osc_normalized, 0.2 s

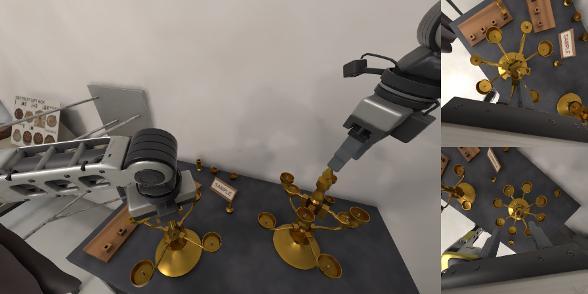R 333 -299 369, 19 7 -98, 34 -94 0, 59. L 385 50 224, 28 7 -96, 23 -97 0, 13. Base. Head -11 33. Camera 127 -17 558, 82 -16 -54, -19 -98 0

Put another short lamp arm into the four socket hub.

[0.000, 0.000, 0.000, 0.000, 0.000, 0.000, -0.07, -0.001, -0.002, -0.026, 0.003, 0.011, 0.000, 1.00, 0.000, 0.000, 0.000, 0.000, 0.000]
